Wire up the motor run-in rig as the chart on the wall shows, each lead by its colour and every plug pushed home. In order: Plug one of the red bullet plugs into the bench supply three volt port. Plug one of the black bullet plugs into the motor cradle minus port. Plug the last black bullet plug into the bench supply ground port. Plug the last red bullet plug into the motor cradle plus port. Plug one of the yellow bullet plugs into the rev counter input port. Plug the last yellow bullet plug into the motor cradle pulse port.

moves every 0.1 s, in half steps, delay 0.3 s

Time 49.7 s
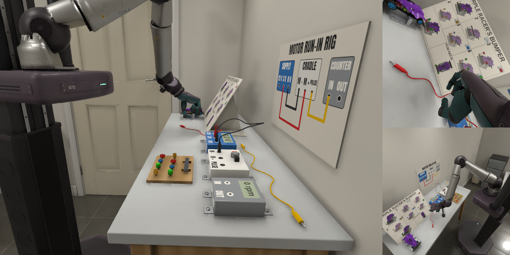C516 R501564500515598487582495557012t517528606i517566608m506543574r490540566l479539559e476446433

R490536524513494513500e520554490
R495522509e510530495
hold
hold
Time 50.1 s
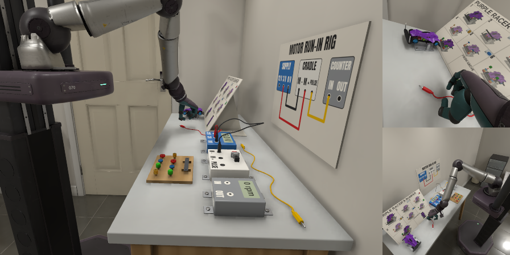C516 R495572514494600507577500563012t517528606i517566608m506543574r490540566l479539559e481457430

hold
hold
R494504504
R488508511
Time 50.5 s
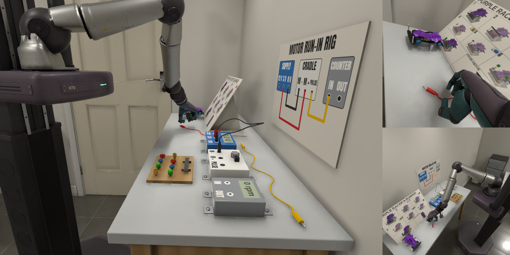C516 R495574515492599509577500564012t517528606i517566608m506543574r490540566l479539559e482459429

R481516519500498500500
R477522524
R477530524500496500500
R480536521
